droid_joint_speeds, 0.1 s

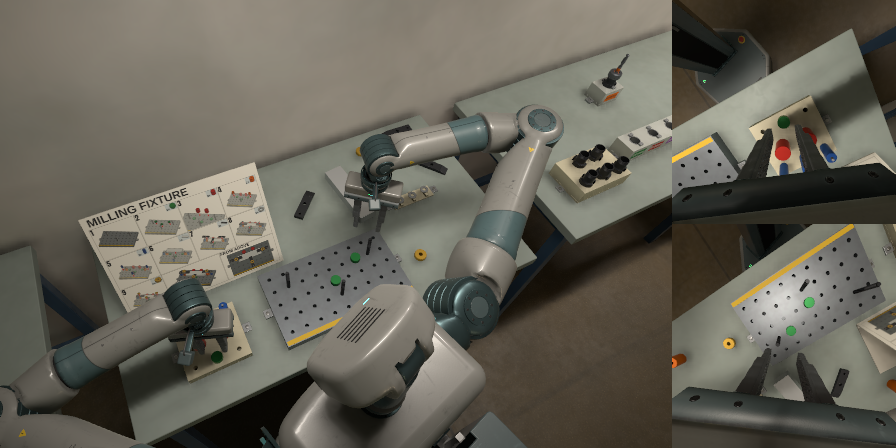R joints 119 71 -114 137 -81 86 -61, 401 -348 162, 0 1 -100, 82 57 0, 47. L joints 80 36 -83 136 85 -96 65, 413 126 88, 1 0 -100, 57 82 1, 41. Torso joints 706. Base. Camera -5 166 1136, 39 -39 -83, -66 -75 4

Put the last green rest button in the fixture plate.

[-0.02, 0.01, 0.00, 0.01, -0.02, -0.01, 0.00, 0.63, -0.07, 0.01, -0.03, -0.01, -0.09, 0.03, -0.04, 0.68, 0.000, 0.000, 0.000, 0.00]
